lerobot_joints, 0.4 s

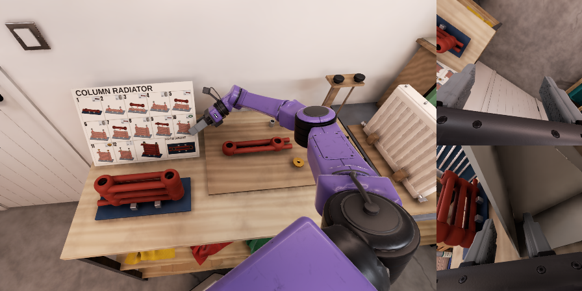R joints 70 46 90 51 132 80 -89, 623 -253 108, 14 87 -47, 76 -40 -51, 40. L joints 169 1 -19 86 33 -100 12, 469 372 460, 0 0 -100, 0 100 0, 94. Torso joints 834. Base. Head -33 52. Camera 113 -41 694, 52 -34 -78, -54 -84 0
{"right_j1.pos": 69.6, "right_j2.pos": 46.2, "right_j3.pos": 90.3, "right_j4.pos": 51.5, "right_j5.pos": 131.9, "right_j6.pos": 80.3, "right_j7.pos": -89.2, "right_grip.pos": 43, "left_j1.pos": 169.3, "left_j2.pos": 1.5, "left_j3.pos": -18.9, "left_j4.pos": 86.2, "left_j5.pos": 32.9, "left_j6.pos": -100.1, "left_j7.pos": 11.8, "left_grip.pos": 100, "t1.pos": 834.4, "forward.pos": 0.0, "left.pos": 0.0, "turn_left.pos": 0.0, "pan.pos": -32.9, "tilt.pos": 51.7}

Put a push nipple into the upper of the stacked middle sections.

{"right_j1.pos": 72.8, "right_j2.pos": 50.0, "right_j3.pos": 88.5, "right_j4.pos": 50.8, "right_j5.pos": 128.3, "right_j6.pos": 87.3, "right_j7.pos": -91.5, "right_grip.pos": 43, "left_j1.pos": 169.5, "left_j2.pos": 1.4, "left_j3.pos": -18.9, "left_j4.pos": 86.3, "left_j5.pos": 32.9, "left_j6.pos": -100.1, "left_j7.pos": 11.8, "left_grip.pos": 100, "t1.pos": 834.5, "forward.pos": 0.1, "left.pos": 0.0, "turn_left.pos": 0.0, "pan.pos": -32.8, "tilt.pos": 51.7}
